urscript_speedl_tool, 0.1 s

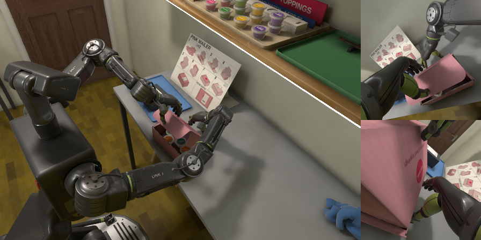R 80 921 909, -9 99 5, -61 -9 78, 95, tips 15 -8 124, 21 103 125, 4 102 125, -13 103 122, -27 100 105. L -38 789 864, 5 100 6, -78 8 -62, 56, tips 15 -11 125, 21 -81 126, 4 -82 125, -13 -82 121, -28 -84 109. Base. Camera 1775, 0 68 73, 100 0 0

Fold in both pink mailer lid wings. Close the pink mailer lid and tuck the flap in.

speedl(in_tool([0.000, 0.000, 0.000, 0.00, 0.00, 0.00]), a=5) # right
rq_move(1) # right
set_thumb([0.000, 0.000, 0.000]) # right
set_index([0.000, 0.000, 0.000]) # right
set_middle([0.000, 0.000, 0.000]) # right
set_ring([0.000, 0.000, 0.000]) # right
set_little([0.000, 0.000, 0.000]) # right
speedl(in_tool([-0.001, 0.045, 0.055, 0.89, 0.05, 0.00]), a=5) # left
rq_move(109) # left
set_thumb([0.000, 0.000, 0.000]) # left
set_index([0.000, 0.000, 0.000]) # left
set_middle([0.000, 0.000, 0.000]) # left
set_ring([0.000, 0.000, 0.000]) # left
set_little([0.000, 0.000, 0.000]) # left
set_base([0.000, 0.000, 0.00])
